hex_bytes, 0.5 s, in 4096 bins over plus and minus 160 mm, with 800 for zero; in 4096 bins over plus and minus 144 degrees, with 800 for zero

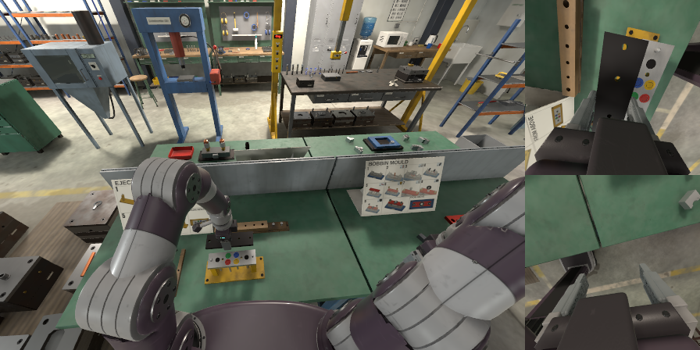R 493 602 223, 0 100 0, 100 0 2, 94. L -138 695 359, 0 100 1, 9 1 -100, 56. Base. Camera 860, 0 69 72, 100 0 0

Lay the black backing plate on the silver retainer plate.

800800800800800800000834A358217FE80480083C800800800
